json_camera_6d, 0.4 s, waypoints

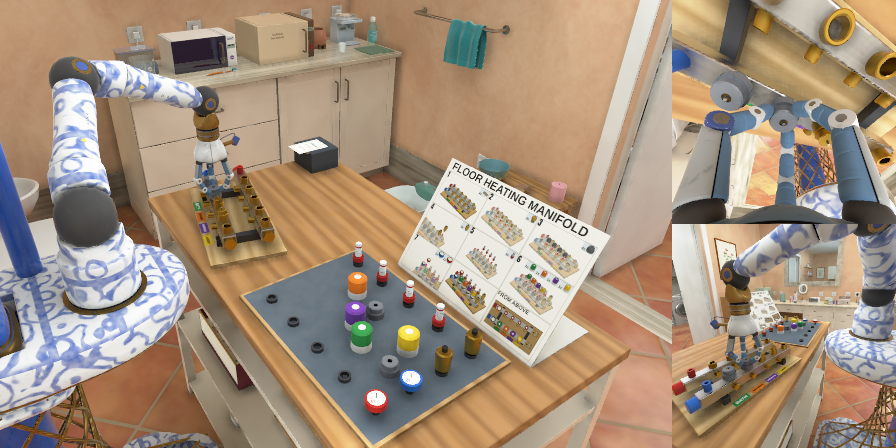R -345 -104 1504, -2 85 52, 32 50 -80, 27, tips 0 -22 146, 20 6 146, -16 15 146. Base. Camera 801, 1 -85 -52
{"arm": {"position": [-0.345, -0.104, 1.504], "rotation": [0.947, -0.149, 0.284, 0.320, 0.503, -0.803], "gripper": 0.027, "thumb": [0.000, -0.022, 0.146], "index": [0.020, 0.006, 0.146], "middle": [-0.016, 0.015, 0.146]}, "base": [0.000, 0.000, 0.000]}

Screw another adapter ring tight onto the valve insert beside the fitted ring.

{"arm": {"position": [-0.345, -0.102, 1.505], "rotation": [0.949, -0.144, 0.281, 0.315, 0.503, -0.805], "gripper": 0.034, "thumb": [0.000, -0.026, 0.146], "index": [0.023, 0.008, 0.146], "middle": [-0.020, 0.017, 0.146]}, "base": [0.000, 0.000, 0.000]}
